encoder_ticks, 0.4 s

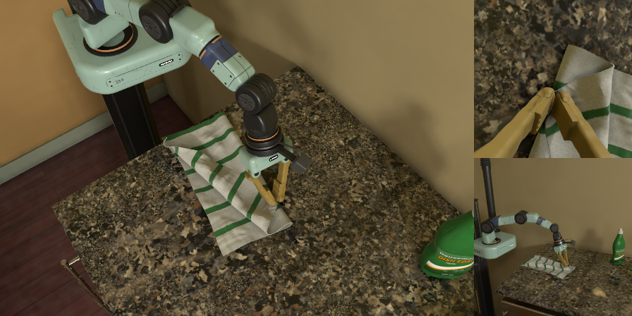R joints -22 66 49 -13 48 24, 515 143 16, 35 -4 -94, 7 -100 6, 0. Torso joints 773. Camera 904 -92 827, -51 22 -83, 46 89 -5
1800,2799,2605,1904,2589,2322,0,773

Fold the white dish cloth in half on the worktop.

1864,2663,2762,1961,2529,2200,0,772
